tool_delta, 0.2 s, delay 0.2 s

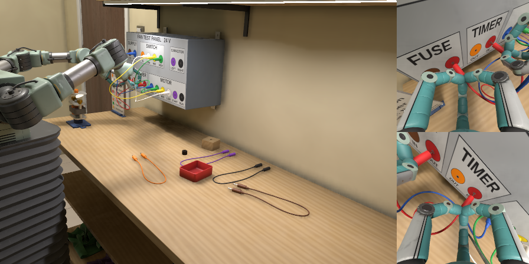R -284 314 1631, 44 70 56, 81 -5 -58, 0, tips 0 -10 133, 5 2 131, -7 6 134. L -353 314 1725, 86 50 11, 32 -37 -87, 1, tips 0 10 133, 5 -2 130, -8 -5 133. Base. Camera 533, 2 31 95, 100 -5 0

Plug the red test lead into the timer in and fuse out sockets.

R510506510500500500499t500511492i488494491m515489486 L510497511500500500499t500491492i489505492m513509489 B500500500
